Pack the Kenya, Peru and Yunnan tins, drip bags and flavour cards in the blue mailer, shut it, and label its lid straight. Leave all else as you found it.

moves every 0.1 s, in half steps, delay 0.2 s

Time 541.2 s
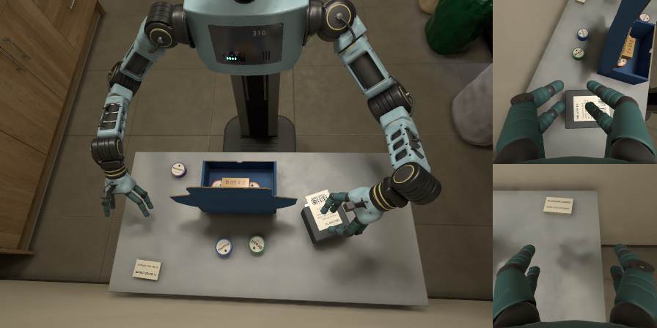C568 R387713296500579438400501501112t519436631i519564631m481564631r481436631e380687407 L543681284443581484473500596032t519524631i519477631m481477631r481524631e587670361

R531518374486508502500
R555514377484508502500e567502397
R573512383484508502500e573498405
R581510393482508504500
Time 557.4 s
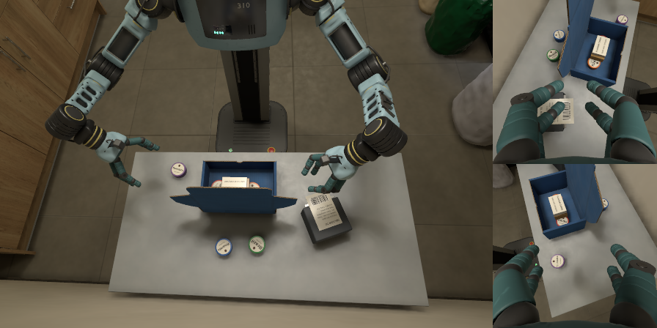C568 R410681325555581480466500406101t519441631i519559631m481559631r481441631e371672404 L532681311443581483473500596032t519524631i519477631m481476631r481524631e576670388

R514498486500494502500t500504500i500497500m500496500r500504500 L490498490500508498500t500497500i500502500m500502500r500497500
R530494472500488504500t500513500i500488500m500488500r500512500 L476492480500516496500t500496499i500505499m500505499r500495499
R551490449500478506500m500488500r500512500 L456486464502528492500t500497500i500502500m500502500r500498500
R569486429500470508500t500512500i500489500m500488500r500512500 L441484451502536488500t500496499i500505499m500505499r500495499
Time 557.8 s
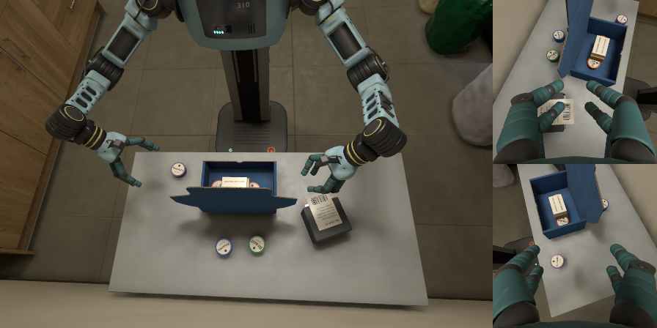C568 R411681324555581481467500406097t519444631i519557631m481557631r481443631e372672403 L532681310443581485474500597029t519523631i519477631m481477631r481523631e576670387

R583484415502466508500t500512500i500489500m500488500r500512500 L435482445502540488500t500500501i500499500m500499500r500500501
R589484411502466510500t500512500i500489500m500488500r500512500 L437488451500538488500t500501500i500499500m500499500r500501500
R585488421500470510500t500512500i500489500m500488500r500512500 L446508471500528492500
R577496439498476508500t500512500i500489500m500488500r500512500 L454532489r500501500
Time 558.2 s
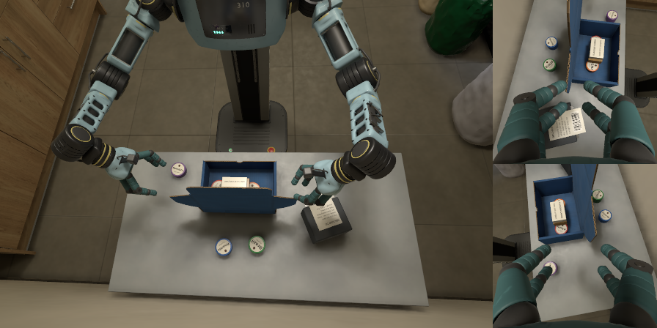C568 R422680312554583491483501401066t519461631i519543631m481542631r481458631e382666390 L522679302446584497494499600024t519520631i519480631m481480631r481520631e564661377

R562516463498484506500t500512500i500488500m500488500r500512500 L462546500
R550536483t500505500i500488500m500488500r500512500 L468548504
R536546496t500505500i500489500m500495500r500506500 L478534504
R528544502i500494500m500495500r500505500
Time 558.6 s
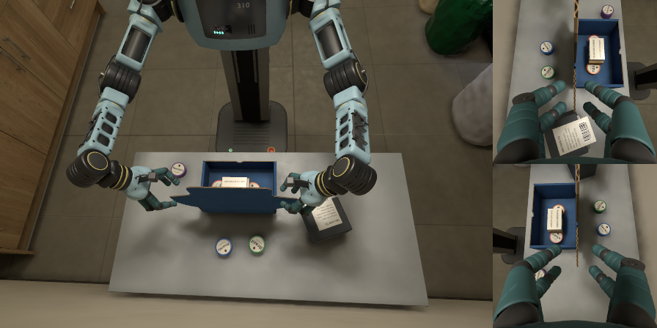C568 R434680302552586499497501400038t519476631i519530632m481528631r481472631e399653377 L515684299448585502504499600026t519521631i519479631m481479631r481521631e554655372

R516530502i500497499m500496499r500504499 L496504504
Rt500506498i500492497m500490497r500509497
R504504504t500501500i500499500m500499500r500501500
Rm500501501
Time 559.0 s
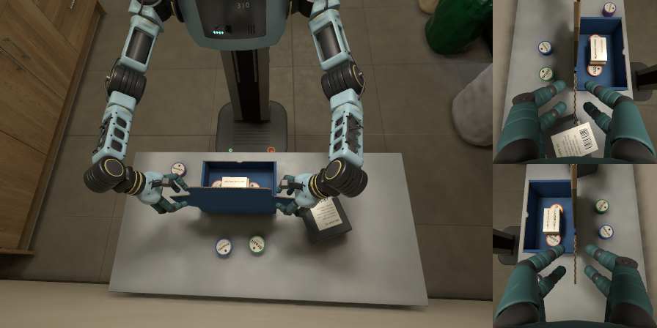C568 R438687302551586499497500400027t519479631i519522631m481522631r481479631e402656377 L513687299448586502503500600026t519521631i519479631m481479631r481521631e553657372

Rt500497501
hold
Rt500499500
hold
L502498506
R500498506
hold
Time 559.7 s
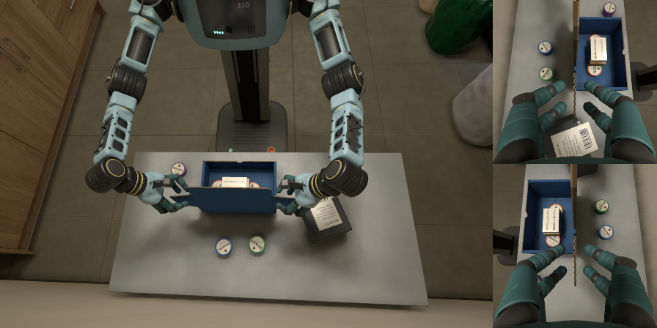C568 R439687302551586499497500400026t519479631i519521631m481521631r481479631e402656377 L513687299448585502503500600026t519521631i519479631m481479631r481521631e554658372

hold
hold
Rt500505500i500494500m500495500r500505500 Lt500495500i500504500m500504500r500495500
hold
Rt500505500i500494500m500494500r500505500 Lt500495500i500504500m500504500r500495500
